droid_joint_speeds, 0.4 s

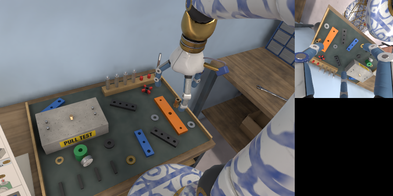R joints 15 -6 -1 124 -1 63 -112, 348 -91 1048, 0 -1 -100, -9 100 -1, 110, tips 0 -65 147, 54 31 147, -54 31 147. Torso joints 517. Base. Camera 42 229 1453, 56 -40 -73, -47 -88 11

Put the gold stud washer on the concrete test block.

[-0.26, 0.12, 0.29, -0.02, 0.03, -0.09, 0.29, 0.42, 0.000, 0.025, 0.000, -0.028, -0.016, -0.001, 0.028, -0.017, -0.001, 0.000, 0.000, 0.000, 0.000]
